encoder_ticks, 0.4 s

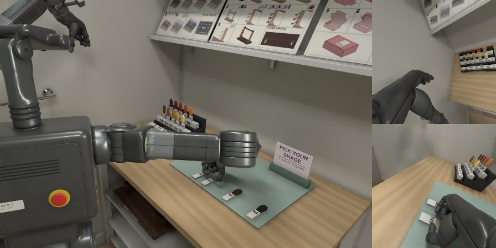R joints 85 125 -104 92 143 -65 -70, 159 -571 29, -9 32 -94, 94 35 3, 17, tips 17 25 106, 17 69 107, 7 44 74, -10 40 66, -21 39 59. L joints 136 -9 -69 39 89 -90 25, 510 -123 509, 7 -4 -100, -86 50 -8, 96, tips 15 12 123, 21 -106 124, 4 -106 125, -13 -107 122, -28 -104 102. Torso joints 223. Base. Camera -660 -179 650, 87 -30 -39, -31 -95 3
3012,3472,860,3091,3679,1305,1254,17,17,25,106,17,69,107,7,44,74,-10,40,66,-21,39,59,3594,1946,1257,2490,3055,1025,2327,96,15,12,123,21,-106,124,4,-106,125,-13,-107,122,-28,-104,102,223,0,0,2048

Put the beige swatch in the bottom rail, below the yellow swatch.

3018,3465,841,3088,3682,1313,1250,16,17,25,106,17,69,107,7,44,73,-10,40,66,-21,40,59,3594,1946,1257,2489,3055,1025,2327,96,15,12,123,21,-106,124,4,-106,125,-13,-107,122,-28,-104,102,223,0,0,2048
